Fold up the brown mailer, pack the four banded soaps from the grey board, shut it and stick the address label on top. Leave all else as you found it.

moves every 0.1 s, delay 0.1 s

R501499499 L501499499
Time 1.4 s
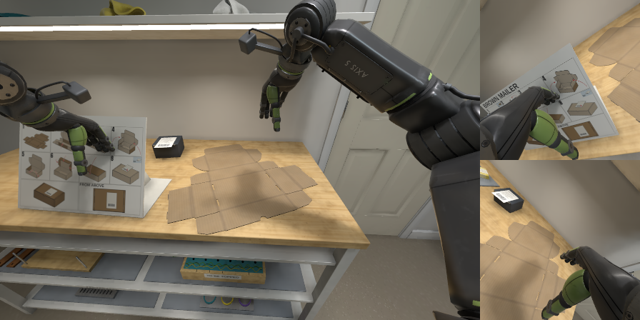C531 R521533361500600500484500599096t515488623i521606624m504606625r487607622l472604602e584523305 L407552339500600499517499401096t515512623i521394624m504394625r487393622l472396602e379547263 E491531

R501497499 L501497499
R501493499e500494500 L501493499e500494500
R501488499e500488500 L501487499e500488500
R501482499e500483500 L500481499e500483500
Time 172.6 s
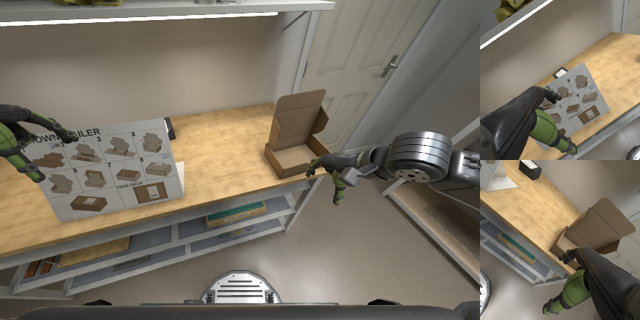C548 R559596313502600493466507594091t515494624i524600626m506599625r490540566l479540559e635559258 L407557304517599502518498402092t515506625i524400626m506400625r490460566l479461559e371548224 E500548

B478568466
B478568466
B478569466
B477569466
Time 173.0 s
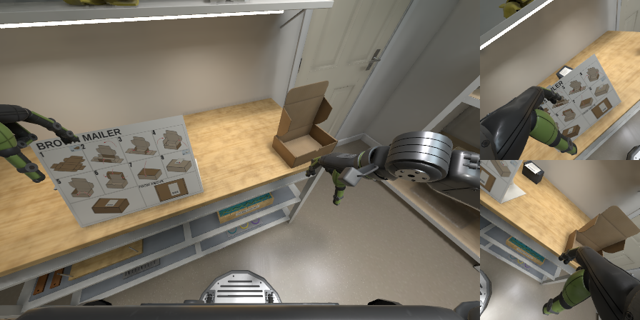C548 R559596313502600493466507594091t515494624i524600626m506599625r490540566l479540559e635559258 L407557304517599502518498402092t515506625i524400626m506400625r490460566l479461559e371548224 E500548

B477569466
B478568466
B479567466
B479565467
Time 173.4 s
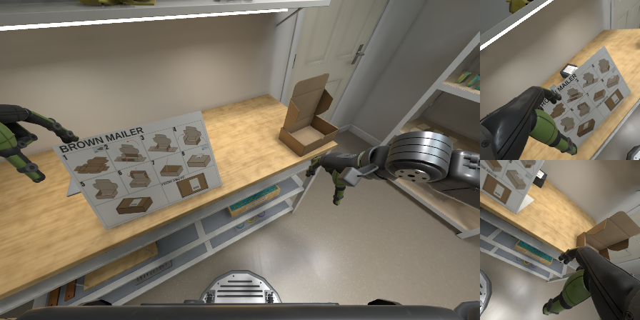C548 R559596313502600493466507594091t515494624i524600626m506599625r490540566l479540559e636559258 L407557304517599502518499402092t515506625i524400626m506400625r490460566l479461559e371548224 E500548

B479564468
B479562469
B480561470
B481558471
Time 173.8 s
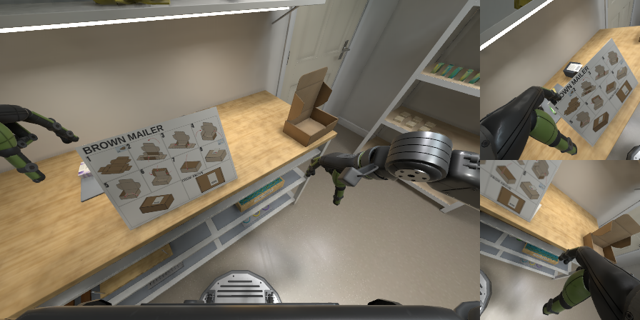C548 R559596313502600493466507594091t515494624i524600626m506599625r490540566l479540559e635559258 L407557304517599502518498402092t515506625i524400626m506400625r490460566l479461559e371548224 E500548

B482555472
B482552473
B483550475
L502499500 B485547477
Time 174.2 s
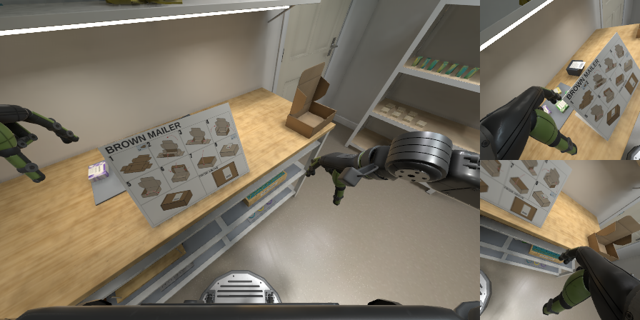C548 R559596313502600493466507594091t515494624i524600626m506599625r490540566l479540559e635559257 L407557304517599502518498402092t515506625i524400626m506400625r490460566l479461559e371548224 E500548

B486543479
B487539480
B487535482
B489532484
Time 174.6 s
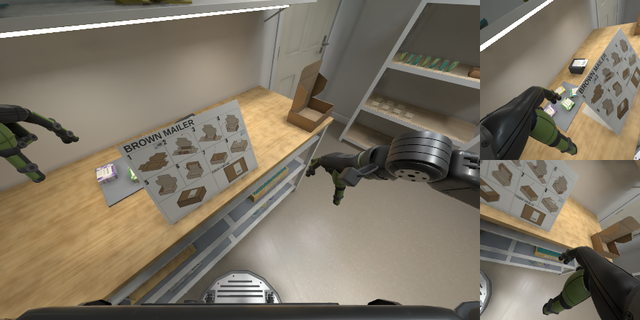C548 R559596313502600493466507594091t515494624i524600626m506599625r490540566l479540559e635559257 L407557304517599502518498402092t515506625i524400626m506400625r490460566l479461559e370548224 E500548

B490528486
B492523488
B493519491
B495515493
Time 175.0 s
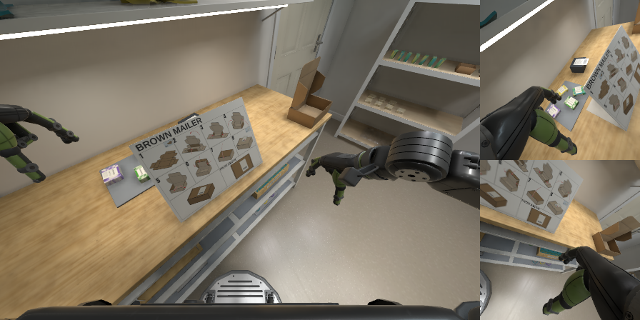C548 R559596313502600493466507594091t515494624i524600626m506599625r490540566l479540559e634559256 L407557304517599502518498402092t515506625i524400626m506400625r490460566l479461559e369548224 E500548

B497510495
B498505497
hold
hold
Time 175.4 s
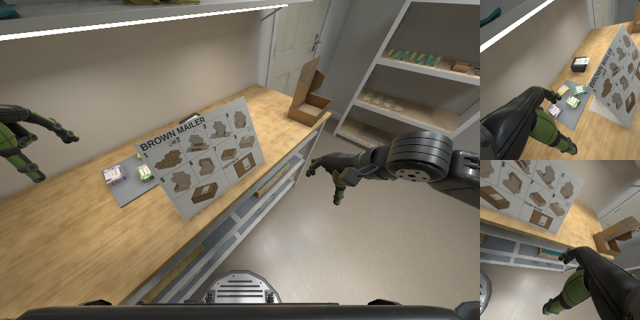C548 R559596313502600493466507594091t515494624i524600626m506599625r490540566l479540559e633559255 L407557304517599501518498402092t515506625i524400626m506400625r490460566l479461559e368548224 E500548

hold
hold
hold
L499517515500504497500
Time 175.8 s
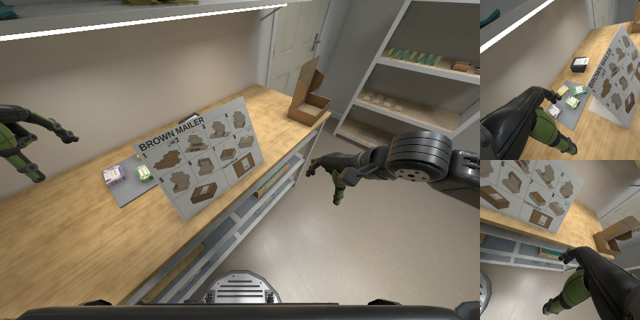C548 R559596313502600493466507594091t515494624i524600626m506599625r490540566l479540559e632559255 L407557304517599501518498402092t515506625i524400626m506400625r490460566l479461559e367548224 E500548

L500533531501507495500
L501540539501508494500
L503538541500508494500
L506536543500508494500
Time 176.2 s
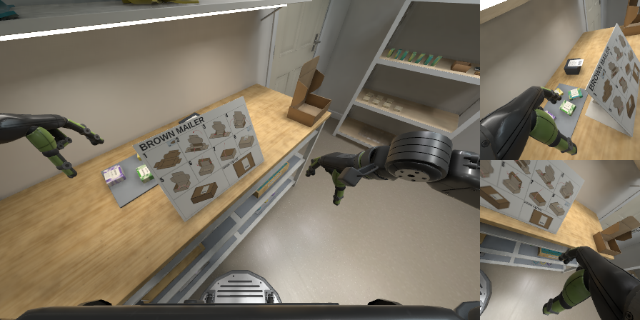C548 R559596313502600493466507594091t515494624i524600626m506599625r490540566l479540559e632559255 L407571317524597500508498400092t515506625i524400626m506400625r490460566l479461559e367548226 E500548

L508533544500507495500
L510532544500506495500
L512531545500506496500
L514530545500506496500
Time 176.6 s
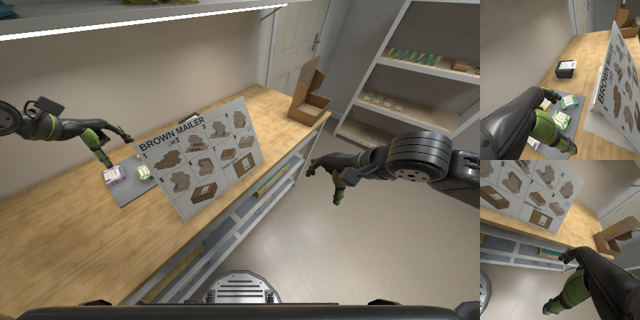C548 R559596313502600493466507594091t515494624i524600626m506599625r490540566l479540559e632559255 L411585335532595495497496400092t515506625i524400626m506400625r490460566l479461559e367551241 E500548

L515530545500505496500
L515530544501505496500e514515544
L516530544501505497500e517513543
L516529543501504497500
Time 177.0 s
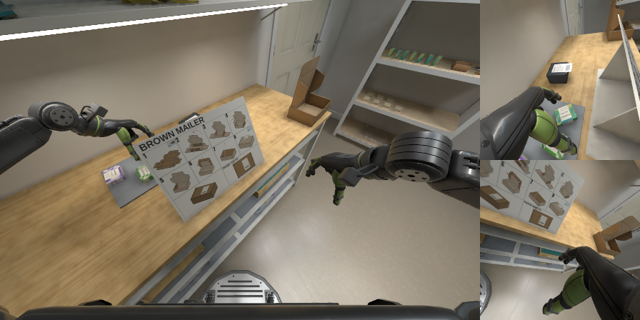C548 R559596313502600493466507594091t515494624i524600626m506599625r490540566l479540559e632559255 L416598355537593492489496401092t515506625i524400626m506400625r490460566l479461559e372557260 E500548

L515528540500504497500
L510517525
L505505509501500499500
hold
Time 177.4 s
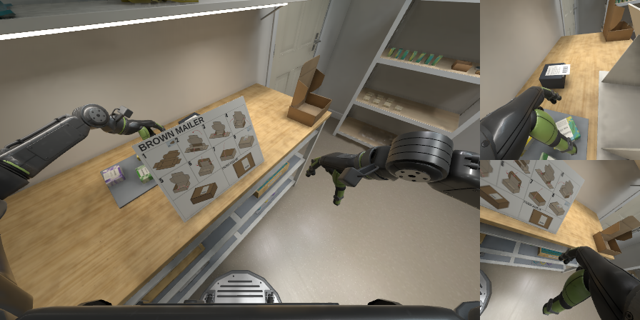C549 R559596313502600493466507594091t515494624i524600626m506599625r490540566l479540559e632559254 L421608368539591490484496401092t515506625i524400626m506400625r490460566l479461559e380563275 E500548

hold
hold
hold
hold
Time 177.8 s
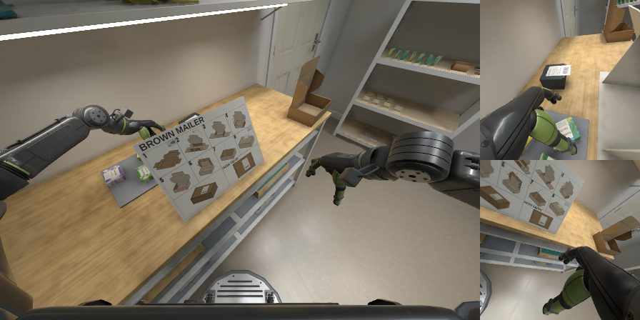C548 R559596313502600493466507594091t515494624i524600626m506599625r490540566l479540559e632559255 L421607368540591491484497401092t515506625i524400626m506400625r490460566l479461559e380563276 E500548

L500498500
hold
hold
hold
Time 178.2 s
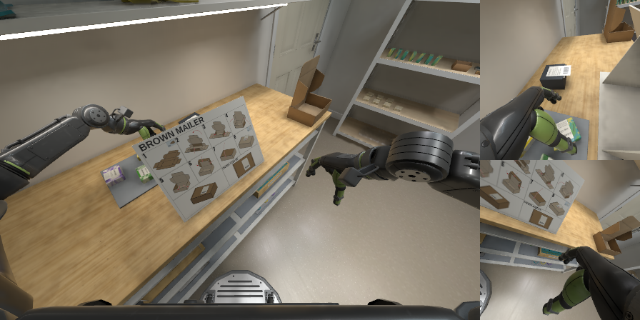C548 R559596313502600493466507594091t515494624i524600626m506599625r490540566l479540559e632559254 L421607368540591491484497401092t515506625i524400626m506400625r490460566l479461559e380563276 E500548

L500515499t500497500i500504500m500504500
L500532499
L501538498500499500500i499500500m500502500
L501534499t501485502i499506501m500507500r500500498l500500499
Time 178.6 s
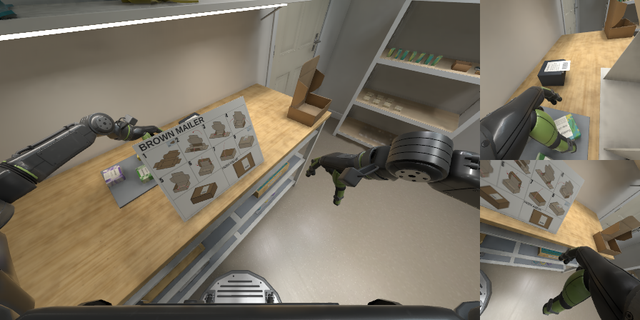C548 R559596313502600493466507594091t515494624i524600626m506599625r490540566l479540559e632559254 L421616368540591491484497401085t515503625i524404626m506403625r490460566l479461559e380566276 E500548

L500529498t500496501i500501500m500503500r500501500l500501500
L500524498t500488501i500506501m500507500r500500498l500500498
L500521499t500505499i500497499m500499500r500500501l501500501
L500519499t500496500i500501500m500502500r500499499l501499499
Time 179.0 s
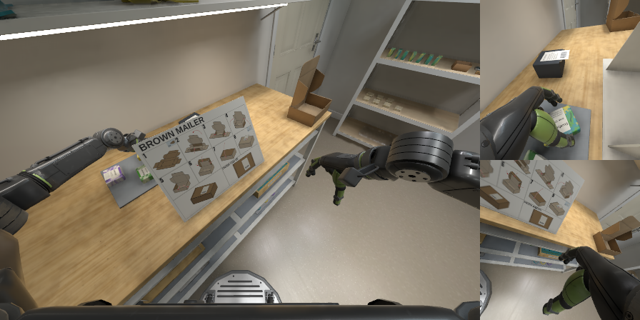C548 R559596313502600493466507594091t515494624i524600626m506599625r490540566l479540559e632559254 L421629368540591491485497401071t515493626i523407627m506409625r490460564l478461558e382571276 E500548

L500512499t500510498i500497499m500495500r500500502l500500501
Lr500500501
Lm500495500
Lm500496500
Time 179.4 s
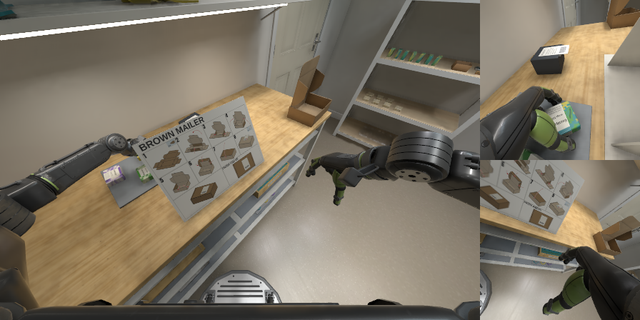C548 R559596313502600493466507594091t515494624i524600626m506599625r490540566l479540559e632559254 L421633368540591491485497401082t515501625i523404626m506406625r490460566l478461559e383574276 E500548

Lm500497500
Lm500497500
Lt500488500i500511500m500511500
Lm500512500
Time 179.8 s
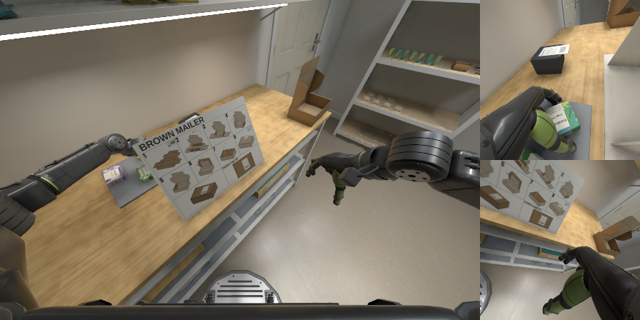C548 R559596313502600493466507594091t515494624i524600626m506599625r490540566l479540559e632559255 L421633368540591491485497401084t515503624i523404626m507404625r490460566l478461559e383574276 E500548

Lt500488500i500510500m500512500
Lt500489500i500510500m500512500
Lt500501500i500502500m500504500
Lt500494500i500501500r500500499
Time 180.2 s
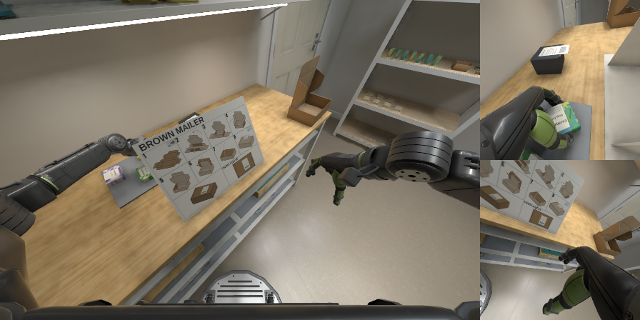C548 R559596313502600493466507594091t515494624i524600626m506599625r490540566l479540559e632559254 L421633368540591491485497401059t515491625i523417626m507417626r490460566l478461559e383574276 E500548

Lt501484499i500504500m499505499r500500497l501500497
Lt501478498i499507499m499508498
Lt501481498i499508499r500500497
Lt501480497i499511499m500512498r500500497l501499498
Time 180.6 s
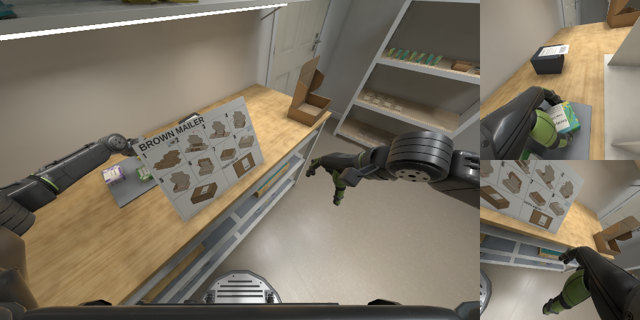C548 R559596313502600493466507594091t515494624i524600626m506599625r490540566l479540559e632559254 L421633368540591491485497401057t515488625i523416626m506416625r490460563l479461557e383574276 E500548

L500497499l501499498
L500493499r500500497l500499498
L500483500l500500498e497489500
L500470500r500499497l500500498e495485499
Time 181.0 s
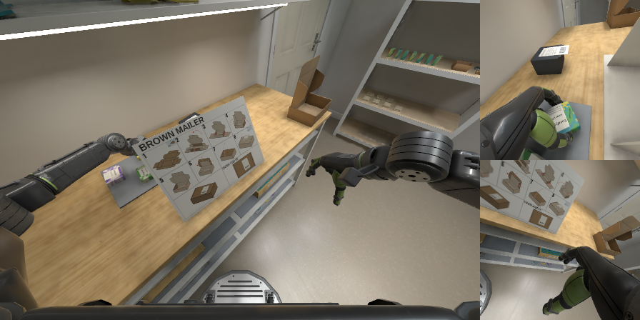C548 R559596313502600493466507594091t515494624i524600626m506599625r490540566l479540559e632559254 L421632368540591491485497401057t515489624i523417626m507417625r490460560l479460554e383574276 E500548

L500470499
L500484499r500499498l500499498
hold
hold
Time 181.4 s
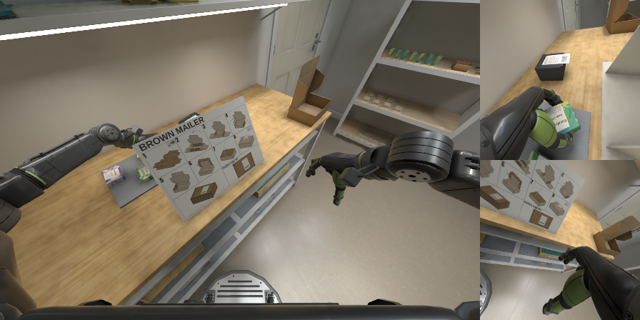C548 R559596313502600493466507594091t515494624i524600626m506599625r490540566l479540559e632559254 L421623368540591491485497401057t515489624i523417626m507417625r490459557l479459552e381569276 E500548

Lm499511498r499499499l500499499
hold
L501498498
hold
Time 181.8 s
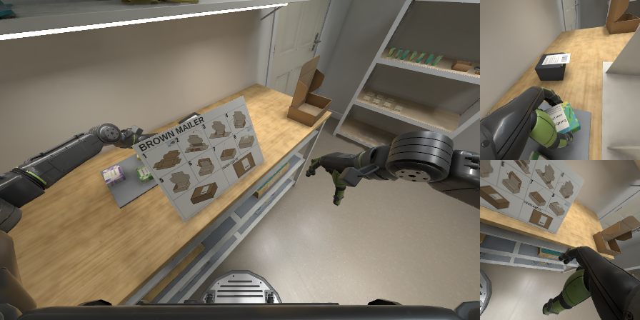C548 R559596313502600493466507594091t515494624i524600626m506599625r490540566l479540559e632559254 L421623368540591491485497401057t515489624i523417626m506417625r490458556l478458551e381569276 E500548

L500498498
hold
hold
hold
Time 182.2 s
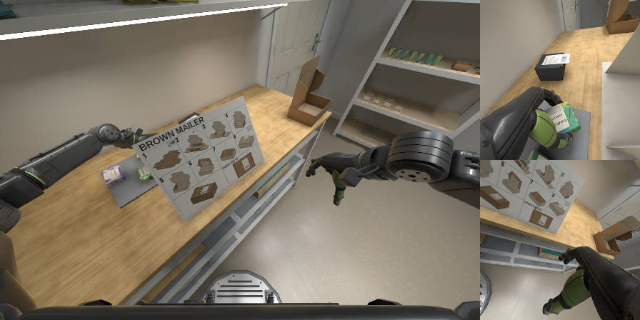C548 R559596313502600493466507594091t515494624i524600626m506599625r490540566l479540559e632559254 L421623368540591491485497401057t515489624i523417626m506417625r490458556l478458551e381569275 E500548

L499479495500499500500
L498461491500499501500
L495454484500499502500
L493460477500498502500
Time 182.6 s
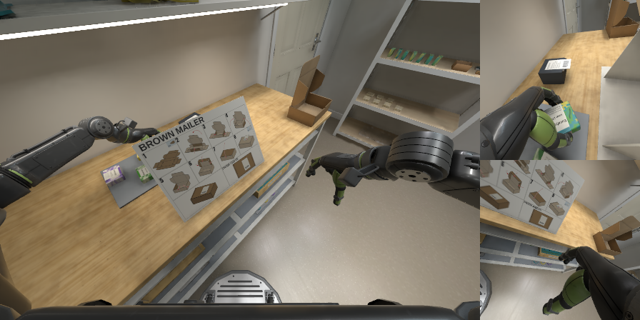C548 R559596313502600493466507594091t515494624i524600626m506599625r490540566l479540559e632559254 L421613366539592492486497401057t515489624i523417626m506417625r490458556l478458551e379566273 E500548

L490463470500497502500
L489466466500497502500
L488468463500497503500
L488469462500497503500
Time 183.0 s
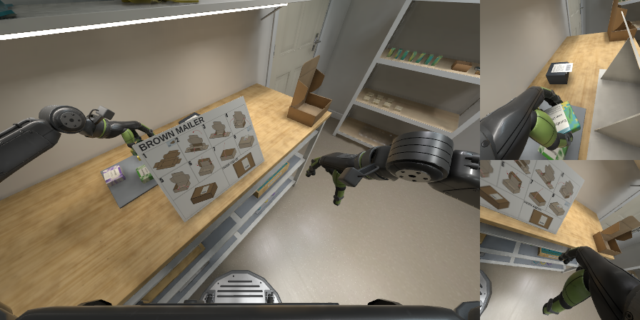C548 R559596313502600493466507594091t515494624i524600626m506599625r490540566l479540559e632559254 L416598353536593494491497400057t515489624i523417626m506417625r490458556l478458551e372559262 E500548

L488469461500497503500
L489469460500496503500
L490470459500495504500
L491470459500495504500
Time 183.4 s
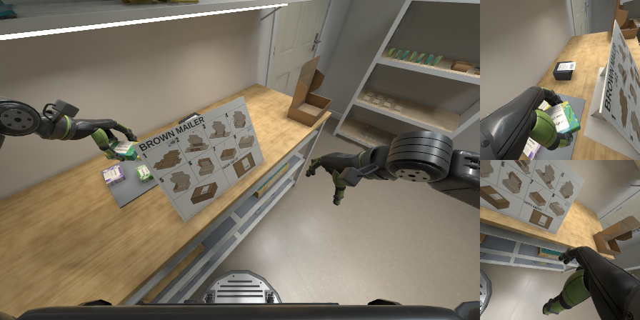C548 R559596313502600493466507594091t515494624i524600626m506599625r490540566l479540559e632559255 L411586336532595496498497400057t515489624i523417626m506417625r490458556l478458551e368552246 E500548

L493469460501495504500
L495468461501494504500
L497467461500493505500
L499465463500493505500
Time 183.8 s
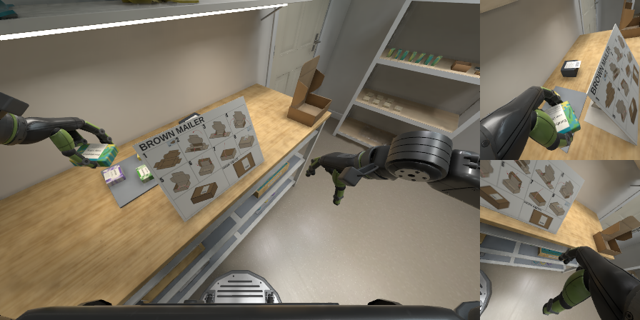C548 R559596313502600493466507594091t515494624i524600626m506599625r490540566l479540559e632559255 L408573320526597501507499400057t515489624i523417626m506417625r490458556l478458551e367548230 E500548

L502463465500493506500e501501491
L504464469500493506500e500504500
L504477481
L502492493499499501500
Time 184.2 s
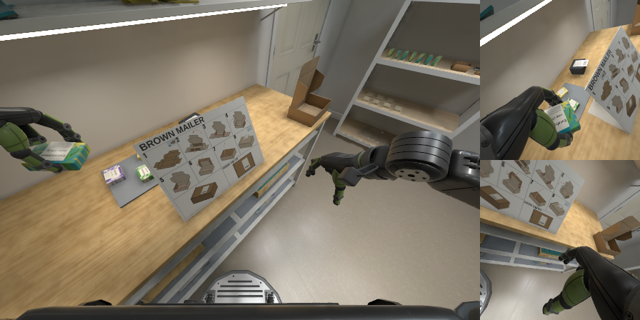C548 R559596313502600493466507594091t515494624i524600626m506599625r490540566l479540559e632559255 L408558306517598504517501402057t515489624i523417626m506417625r490458556l478458551e368548224 E500548

L500498500
hold
hold
hold
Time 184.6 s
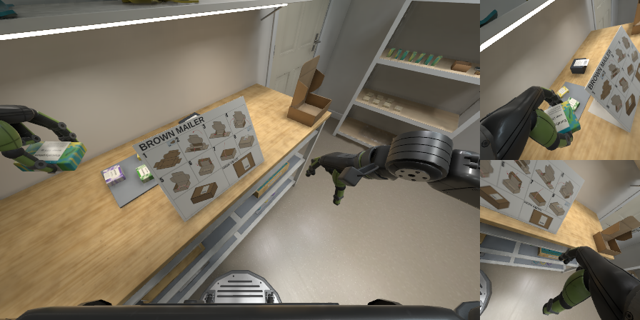C548 R559596313502600493466507594091t515494624i524600626m506599625r490540566l479540559e632559255 L408558305517599503518500402057t515489624i523417626m506417625r490458556l478458551e368548224 E500548

L501498500
hold
L501499500
hold
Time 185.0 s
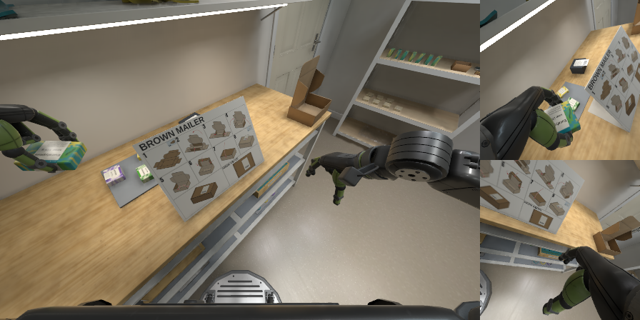C548 R559596313502600493466507594091t515494624i524600626m506599625r490540566l479540559e632559255 L408558306517599503518500402057t515489624i523417626m506417625r490458556l478458551e367548225 E500548

hold
hold
B501499500
B504495500
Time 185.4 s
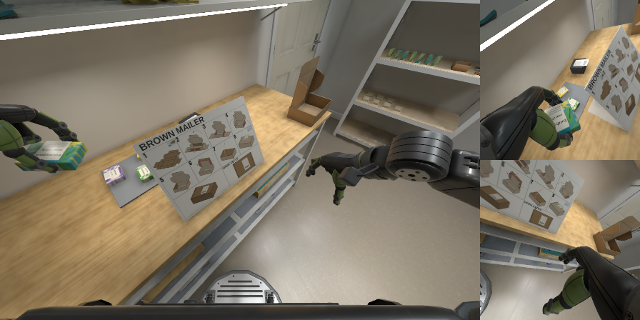C548 R559596313502600493466507594091t515494624i524600626m506599625r490540566l479540559e632559255 L408558306517599503518500402057t515489624i523417626m506417625r490458556l478458551e367548225 E500548

B509490500
B514484501
B518479501
B522474501
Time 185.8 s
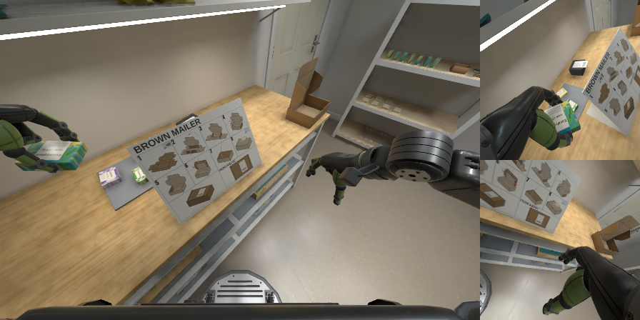C548 R560595313503600493466507594091t515494624i524600626m506599625r490540566l479540559e632559255 L409558306517598503518500402057t515489624i523417626m506417625r490458556l478458551e367548225 E500548

B526470500
B530465501
L501499501 B534461501
B537458501
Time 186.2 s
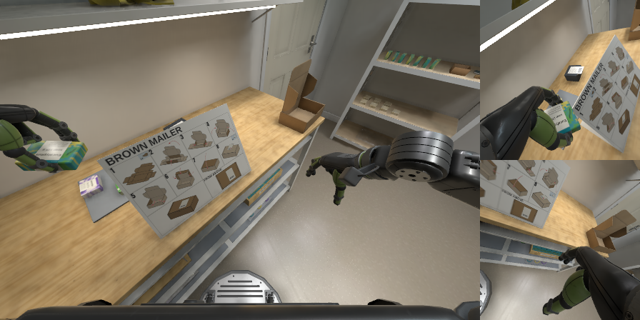C548 R559595313502600493466507594091t515494624i524600626m506599625r490540566l479540559e631559253 L409558306517598503518500402057t515489624i523417626m506417625r490458556l478458551e366548224 E500548

B540455501
B542452502
B544449502
B546447501
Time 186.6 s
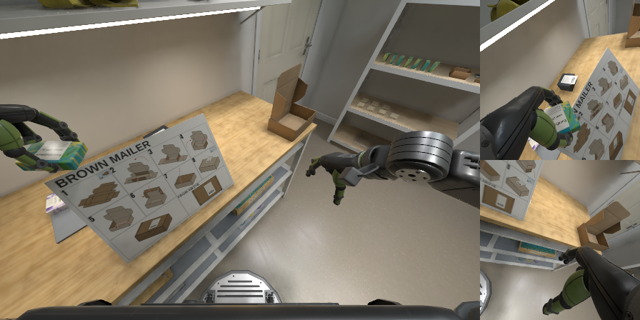C548 R559596313502600493466507594091t515494624i524600626m506599625r490540566l479540559e630559253 L409558306517598503518500402057t515489624i523417626m506417625r490458556l478458551e365548223 E500548

B547446501
B548445502
B548445502
B548445501
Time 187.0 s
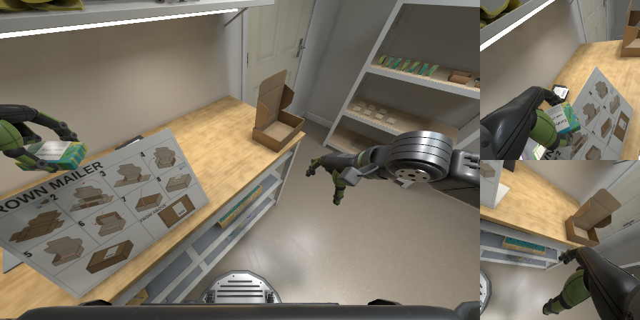C548 R559596313502600493466507594091t515494624i524600626m506599625r490540566l479540559e629559252 L408558306517599503518500402057t515489624i523417626m506417625r490458556l478458551e364548223 E500548

B547446501
B546447502
B544449502
B542452501
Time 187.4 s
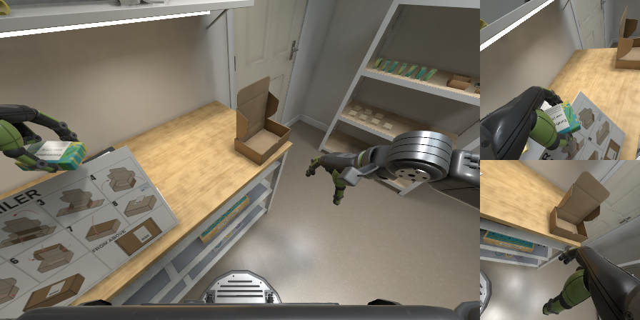C548 R559596313502600493466507594091t515494624i524600626m506599625r490540566l479540559e629559252 L408558306517599503518500402057t515489624i523417626m506417625r490458556l478458551e364548222 E500548

B540455501
B538457501
B534461501
Lt500480497m501511497r500499500 B530465501
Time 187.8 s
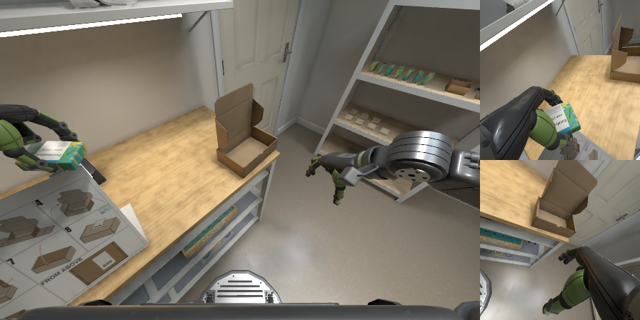C548 R559596313502600493466507594091t515494624i524600626m506599625r490540566l479540559e630559253 L408558306517599503518500402057t515489624i523417626m506417625r490458556l478458551e365548223 E500548

B527469501
B523474501
B518479501
B514484501
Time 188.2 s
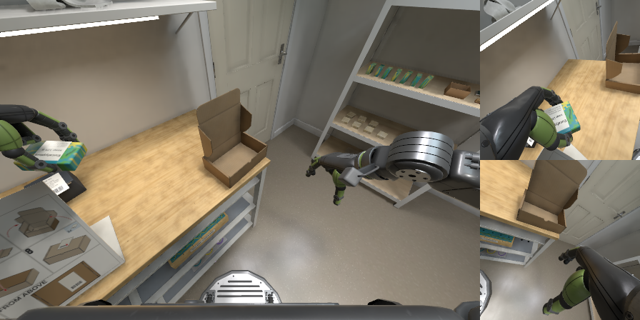C548 R559596313502600493466507594091t515494624i524600626m506599625r490540566l479540559e630559253 L408558305517599503518500402057t514489624i523417626m507417625r490457556l478458551e365548223 E500548

B510489500
B505495500
hold
hold
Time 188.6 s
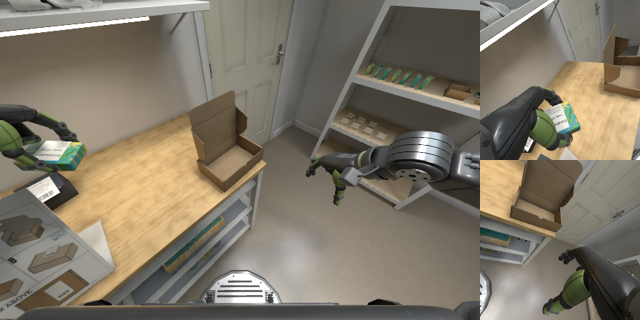C549 R559596313502600493466507594091t515494624i524600626m506599625r490540566l479540559e632559254 L408558305517599503518500402057t514489624i523417626m507417625r490457556l478458551e367548224 E500548

hold
Lt502479497m499511498
hold
hold
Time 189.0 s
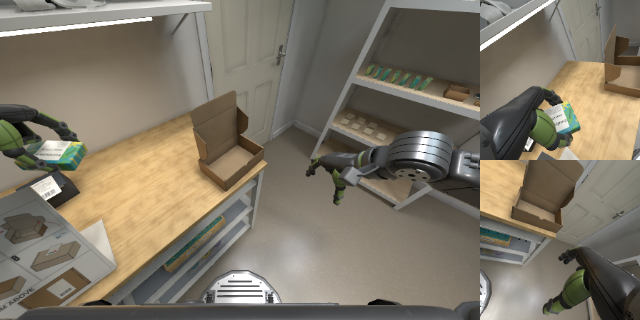C548 R559596313502600493466507594091t515494624i524600626m506599625r490540566l479540559e633559255 L408558306517598503518500402057t514489624i523417626m507417625r490457556l478458551e368548225 E500548

hold
hold
L503499500
L520501508500498499500
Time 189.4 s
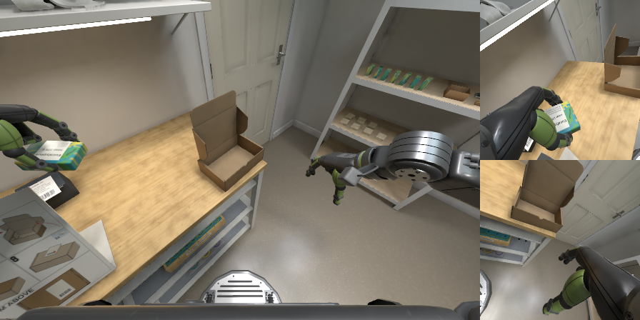C548 R559596313502600493466507594091t515494624i524600626m506599625r490540566l479540559e632559255 L408558306517599503518500402057t514489624i523417626m507417625r490457556l478458551e367548225 E500548

L538504517500496498500
L547505523500496498500
L548505523500496498500
L548505522500496498500
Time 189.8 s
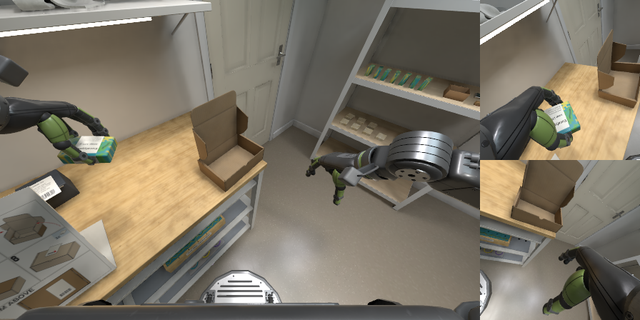C548 R559596313502600493466507594091t515494624i524600626m506599625r490540566l479540559e632559255 L424560313519598504522500403057t514489624i523417626m507417625r490457556l478458551e367548241 E500548

L548505521500496498500
L547505520501496498500e525498560
L547505520501495498500e529497556
L547505520500495498500e533497553
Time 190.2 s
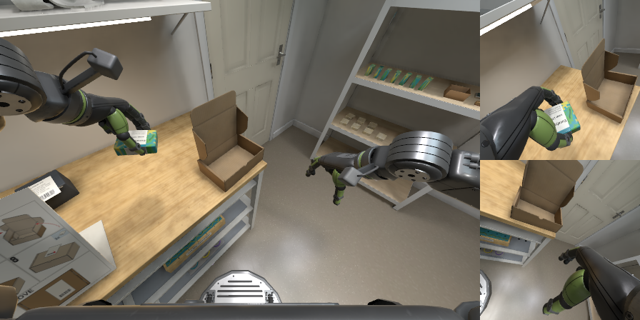C548 R559596313502600493466507594091t515494624i524600626m506599625r490540566l479540559e632559255 L444563323521598506529499404057t514489624i523417626m507417625r490457556l478458551e375549269 E500548

L547505520500496498500e535494547
L547505521501496498500t503479497e534488539
L546506521501496498500
L544510521500495498500e537494532
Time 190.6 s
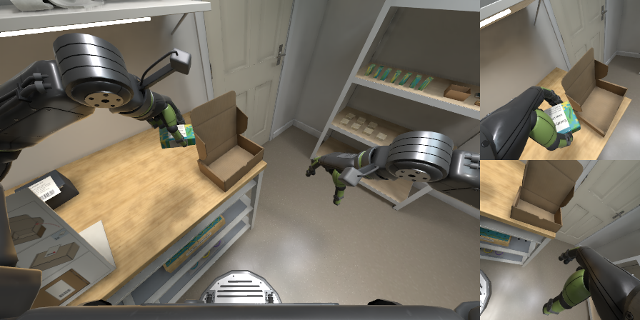C548 R559596313502600493466507594091t515494624i524600626m506599625r490540566l479540559e632559254 L464566333523597507535499406057t515489624i523417626m507417625r490457556l478458551e389546289 E500548

L541514521501494497500e536493526
L538519522501493497500e536498523
L536523523501493498500e536507522
L535526524502493498500e537513520
